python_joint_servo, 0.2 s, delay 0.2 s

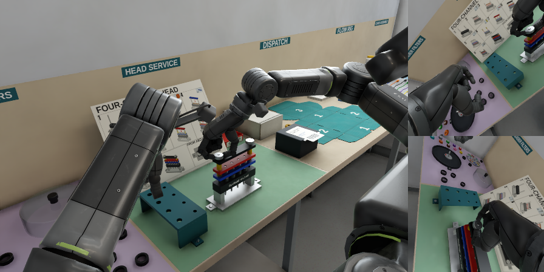R joints 115 26 -90 97 93 -60 22, 506 23 994, 0 0 -100, 61 79 0, 9, tips 12 31 106, 18 64 107, 6 45 63, -10 43 56, -22 42 51. L joints 121 69 -80 121 88 -86 43, 442 269 1054, 0 0 -100, -99 17 0, 16, tips 17 -25 106, 17 -69 107, 6 -43 74, -10 -41 66, -22 -39 60. Torso joints 198. Base. Camera 3 489 1390, 70 -58 -43, -65 -76 -4
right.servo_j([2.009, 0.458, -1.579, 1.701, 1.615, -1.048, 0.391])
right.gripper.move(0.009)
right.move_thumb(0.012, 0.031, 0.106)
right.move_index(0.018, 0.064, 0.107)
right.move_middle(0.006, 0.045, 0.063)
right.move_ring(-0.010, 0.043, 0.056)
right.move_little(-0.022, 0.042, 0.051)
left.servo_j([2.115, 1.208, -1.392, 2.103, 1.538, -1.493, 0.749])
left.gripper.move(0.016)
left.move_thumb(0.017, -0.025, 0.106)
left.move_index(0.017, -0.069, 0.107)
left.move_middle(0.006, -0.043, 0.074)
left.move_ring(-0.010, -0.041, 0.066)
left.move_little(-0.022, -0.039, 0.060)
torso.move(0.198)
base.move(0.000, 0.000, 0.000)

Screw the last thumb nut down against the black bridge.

right.servo_j([2.043, 0.446, -1.612, 1.728, 1.546, -1.062, 0.571])
right.gripper.move(0.000)
right.move_thumb(0.022, 0.049, 0.097)
right.move_index(0.021, 0.049, 0.098)
right.move_little(-0.021, 0.042, 0.051)
left.servo_j([2.113, 1.208, -1.393, 2.103, 1.537, -1.491, 0.749])
